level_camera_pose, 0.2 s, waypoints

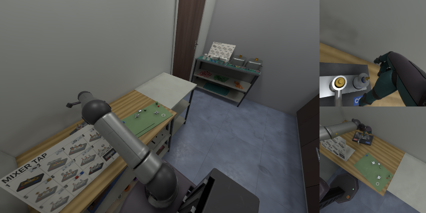R -543 628 628, -2 100 3, -58 -4 81, 70, tips 15 -11 123, 16 104 124, 6 44 76, -10 40 66, -21 39 60. Base. Camera 756, 0 68 73, 100 0 0
R364657407498600503442496581070t500500500i500500500m500500500r500500500l500500500 B500500500

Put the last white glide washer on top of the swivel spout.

R367656407497600504442495581051t500516500i500488501m500500498
